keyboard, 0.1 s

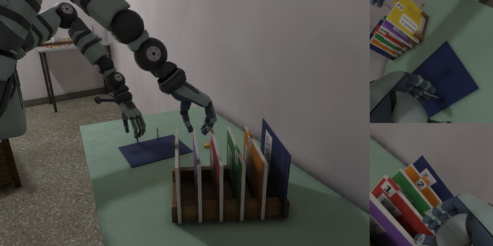R 19 280 664, -1 100 -1, 100 1 2, 18, tips 13 24 104, 18 55 106, 3 55 105, -10 55 102. L -212 445 1028, 0 100 0, -68 0 73, 51, tips 13 -8 105, 18 -71 105, 3 -71 105, -10 -71 102. Base. Camera 488, -1 37 93, 100 4 0

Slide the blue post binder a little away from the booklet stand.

L> a2 r2 w2 x1
